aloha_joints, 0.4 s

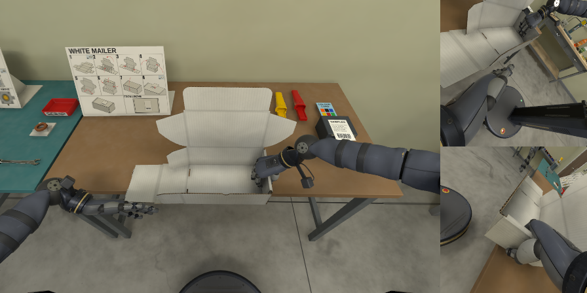R joints 64 46 -98 89 104 -41 -63, 467 -156 825, 2 -5 -100, 0 100 -5, 4, tips 18 37 124, 22 55 125, 4 56 125, -12 56 121, -28 55 109. L joints -6 54 -14 94 110 -85 -6, 277 260 889, -76 -55 -35, -65 65 40, 28, tips 55 -104 75, 26 -141 101, 4 -153 102, -17 -145 98, -39 -118 91. Torso joints 777. Base. Head 0 52. Camera 118 2 1482, 62 0 -78, 0 -100 0
[-0.105, 0.936, -0.249, 1.643, 1.916, -1.477, -0.113, 0.29, 0.055, -0.104, 0.075, 0.026, -0.141, 0.101, 0.004, -0.153, 0.102, -0.017, -0.145, 0.098, -0.039, -0.118, 0.091, 1.114, 0.795, -1.714, 1.547, 1.815, -0.711, -1.092, 0.04, 0.018, 0.037, 0.124, 0.022, 0.055, 0.125, 0.004, 0.056, 0.125, -0.012, 0.056, 0.121, -0.028, 0.055, 0.109, 0.777, 0.000, 0.000, 0.000, 0.000, 0.908]

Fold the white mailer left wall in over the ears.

[0.091, 0.824, -0.348, 1.530, 1.845, -1.507, -0.055, 0.30, 0.055, -0.104, 0.075, 0.027, -0.143, 0.097, 0.004, -0.153, 0.102, -0.018, -0.144, 0.098, -0.040, -0.122, 0.086, 1.089, 0.778, -1.707, 1.494, 1.847, -0.720, -1.133, 0.00, 0.017, 0.058, 0.116, 0.020, 0.043, 0.121, 0.005, 0.051, 0.123, -0.012, 0.053, 0.121, -0.028, 0.054, 0.109, 0.776, 0.000, 0.000, 0.000, 0.003, 0.905]
